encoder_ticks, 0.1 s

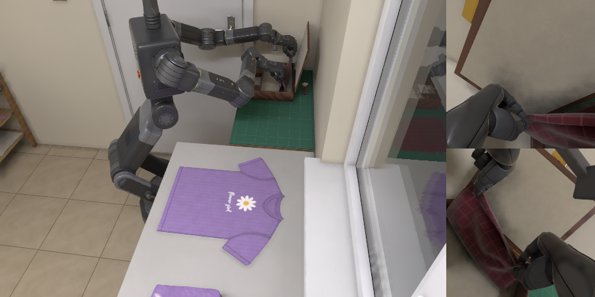R joints 57 -1 -71 71 -4 -84 80, 596 38 90, 30 -9 -95, 92 -24 31, 0, tips 15 39 124, 17 53 124, 7 45 62, -10 43 56, -22 42 51. L joints 58 18 -45 64 16 -55 20, 718 180 136, 31 18 -93, -94 20 -27, 0, tips 16 -39 124, 17 -53 125, 7 -45 63, -10 -43 56, -22 -42 51. Torso joints 314. Base. Camera -132 -1427 1102, 19 71 -67, 95 -30 -5
2692,2041,1244,2859,2007,1094,2956,0,15,39,124,17,53,124,7,45,62,-10,43,56,-22,42,51,2707,2249,1540,2773,2230,1428,2280,0,16,-39,124,17,-53,125,7,-45,63,-10,-43,56,-22,-42,51,314,0,0,2048

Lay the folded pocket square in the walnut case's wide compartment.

2692,2041,1245,2859,2007,1094,2956,0,17,51,120,19,42,120,7,45,63,-11,43,56,-21,42,51,2707,2249,1540,2773,2230,1428,2280,0,17,-51,120,19,-41,120,7,-45,63,-10,-43,56,-22,-42,51,314,0,0,2048
